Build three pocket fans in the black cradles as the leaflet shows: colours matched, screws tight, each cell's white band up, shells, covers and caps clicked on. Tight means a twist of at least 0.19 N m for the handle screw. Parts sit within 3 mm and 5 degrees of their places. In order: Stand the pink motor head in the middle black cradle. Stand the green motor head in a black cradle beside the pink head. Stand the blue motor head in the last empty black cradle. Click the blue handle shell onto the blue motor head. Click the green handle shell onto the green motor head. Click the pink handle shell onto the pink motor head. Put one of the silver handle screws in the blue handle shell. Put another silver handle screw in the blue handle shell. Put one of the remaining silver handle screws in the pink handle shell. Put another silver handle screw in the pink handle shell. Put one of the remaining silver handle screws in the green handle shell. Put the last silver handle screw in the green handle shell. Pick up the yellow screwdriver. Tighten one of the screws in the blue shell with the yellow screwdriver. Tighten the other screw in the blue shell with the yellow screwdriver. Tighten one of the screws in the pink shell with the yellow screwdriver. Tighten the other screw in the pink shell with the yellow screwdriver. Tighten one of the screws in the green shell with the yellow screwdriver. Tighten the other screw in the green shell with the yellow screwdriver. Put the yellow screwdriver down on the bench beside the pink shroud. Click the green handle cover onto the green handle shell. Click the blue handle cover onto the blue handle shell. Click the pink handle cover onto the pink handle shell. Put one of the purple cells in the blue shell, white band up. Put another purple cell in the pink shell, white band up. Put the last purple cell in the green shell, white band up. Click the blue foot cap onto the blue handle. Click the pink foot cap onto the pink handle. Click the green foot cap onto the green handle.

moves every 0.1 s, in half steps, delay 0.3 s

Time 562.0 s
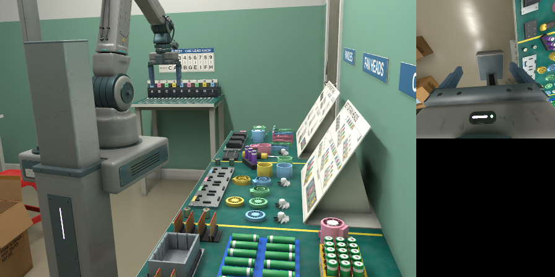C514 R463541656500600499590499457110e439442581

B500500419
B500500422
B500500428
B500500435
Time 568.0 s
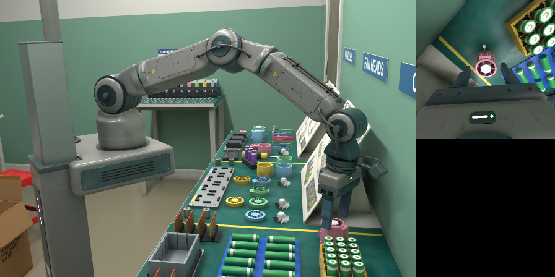C514 R572606466494600505431500428070e516507513

R500508500
hold
hold
R500498500500498500460
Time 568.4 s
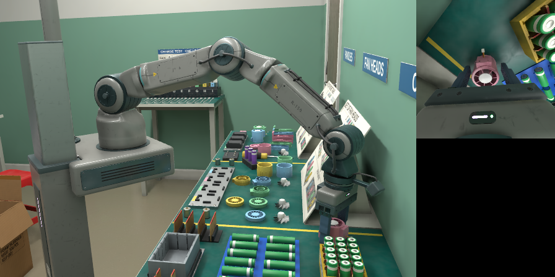C514 R571613466494600505431500428070e517510513

R500498500500498500460
R500498500500500500460
R500500500500500500490
R500496500500500500490
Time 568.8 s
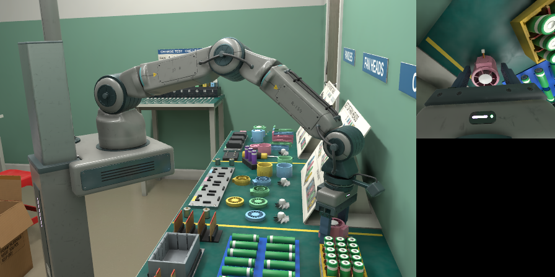C514 R571613466494600505431500427053e517510513

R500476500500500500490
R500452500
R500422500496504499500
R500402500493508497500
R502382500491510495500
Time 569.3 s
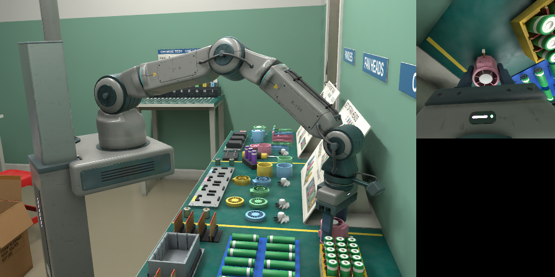C514 R571610466494600505431500428053e516507513

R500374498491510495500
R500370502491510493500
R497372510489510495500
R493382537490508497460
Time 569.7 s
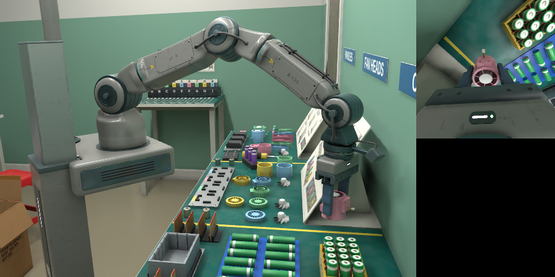C514 R571589466497600500427498432054e512491519

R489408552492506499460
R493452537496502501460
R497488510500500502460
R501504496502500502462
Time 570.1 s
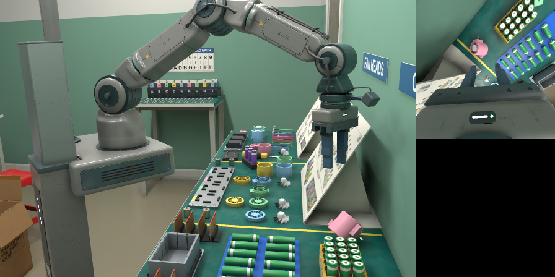C514 R571564471501600493423496437043e505475530

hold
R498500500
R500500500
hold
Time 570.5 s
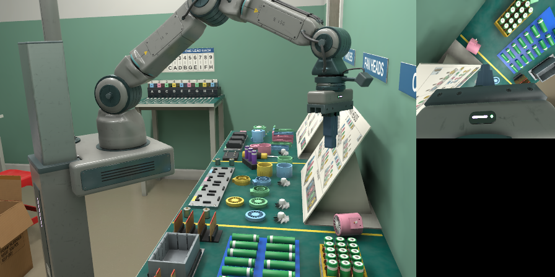C514 R570560473500600493422496437000e505474530

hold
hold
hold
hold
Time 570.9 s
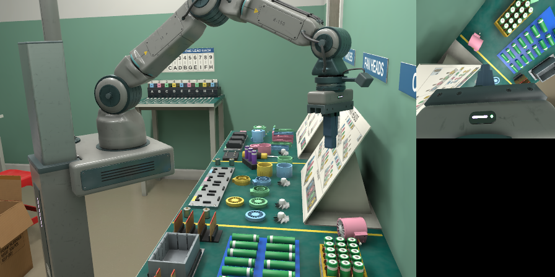C514 R570560473500600493422496437000e505474530

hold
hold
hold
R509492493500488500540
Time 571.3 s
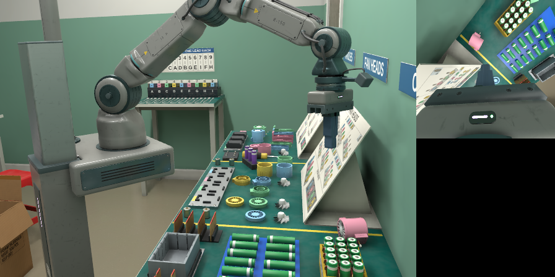C514 R570560473500600493422496437000e505474530

R518484485502474502540
R527488476504458501540
R529498474506446501526
R525512478506440499500
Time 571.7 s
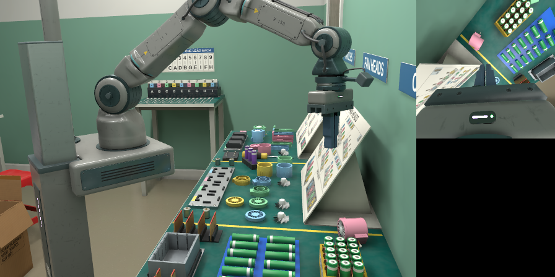C514 R571559472501600493426496433033e505475528

R520522485506438499500
R515528490506438497500
R509530495506438497500
R507530495505438495500
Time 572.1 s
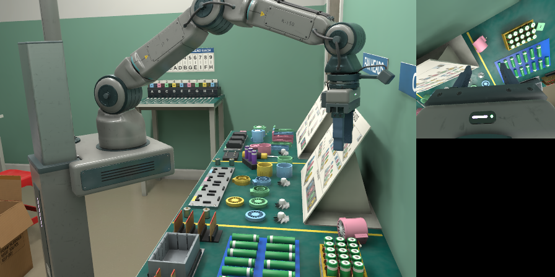C514 R577560468502600498457499410066e507482519

R506530497505438495500
R506530497505438495500
R504530499503436493500
R504528499503438493500
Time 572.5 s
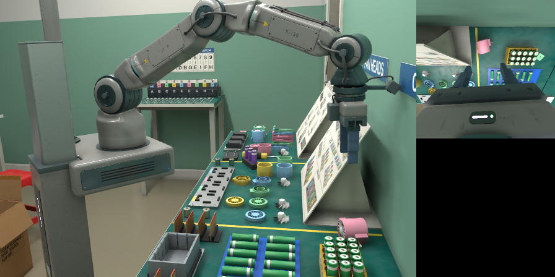C514 R579566466504600504501504400066e507487513

R504528499505438493500
R504530497505438491500
R504530499505438489500
R502532502503438490500
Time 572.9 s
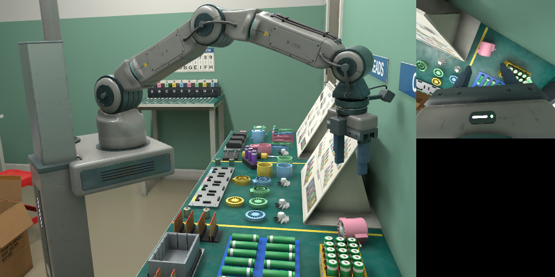C514 R580572466505600509545506411066e506491508

R504532499502438488500
R504534499502438488500
R504534497502438488500
R504534499502440488500
